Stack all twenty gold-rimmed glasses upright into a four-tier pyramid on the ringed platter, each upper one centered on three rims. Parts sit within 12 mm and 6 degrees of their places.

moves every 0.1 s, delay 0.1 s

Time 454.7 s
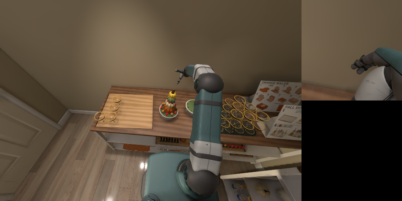C550 R560651443479597513541497591096t515490624i522603625m504604625e553567327

R442506502499488498500
R442505500499488498500
R443505497499488498500
R443505494499488498500
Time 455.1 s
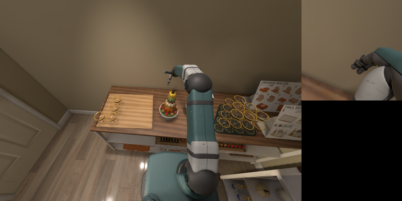C550 R536653442481598508524497597096t515490624i522603625m504604625e544568329

R443505491500488498500
R443505488500489498500
R444506485499488498500
R445506482499488498500
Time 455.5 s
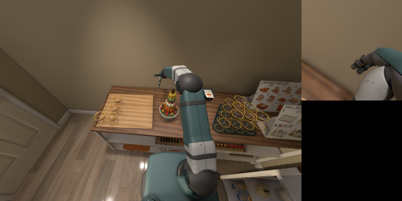C550 R512656437484599504506497600096t515490624i522603625m504604625e534567327

R446506479500488498500
R447505476500488498500
R449505474500488498500
R450505472500488498500
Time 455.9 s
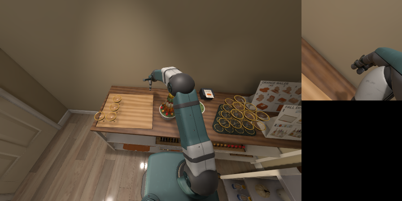C550 R490658427487599501488497599096t515490624i522603625m504604625e525565324

R451505470500488498500
R452504467500488498500
R453504465500489498500
R454505464500489498500
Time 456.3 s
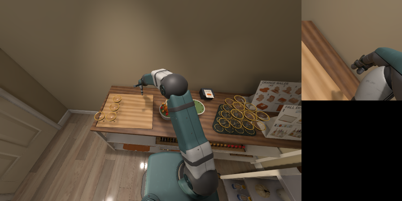C550 R470660413490600500470497595096t515490624i522603625m504604625e518562319

R455505463500488498500
R456504462500488498500
R457504461500488498500
R457505461500488498500
